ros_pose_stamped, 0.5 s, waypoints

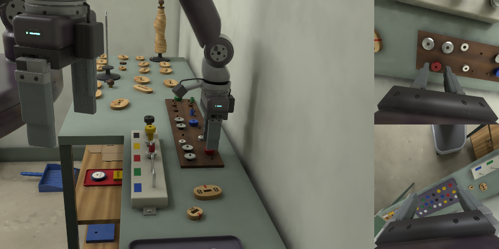R 353 -215 264, 0 0 -100, 0 100 0, 94. L 478 242 45, 0 0 -100, -33 94 0, 38. Base. Camera 572 -602 442, -17 91 -39, 98 20 5
right_pose: {position: {x: 0.3530, y: -0.2154, z: 0.2642}, orientation: {x: 0.000, y: -1.000, z: 0.000, w: 0.001}}
right_gripper: {position: 0.0940}
left_pose: {position: {x: 0.4776, y: 0.2419, z: 0.0455}, orientation: {x: 0.167, y: -0.986, z: 0.001, w: 0.002}}
left_gripper: {position: 0.0379}
base: {forward: 0.0000, left: 0.0000, turn_left: 0.000}

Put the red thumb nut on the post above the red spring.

left_pose: {position: {x: 0.4774, y: 0.2409, z: 0.0306}, orientation: {x: 0.167, y: -0.986, z: 0.001, w: 0.002}}
base: {forward: -0.0001, left: 0.0000, turn_left: 0.000}
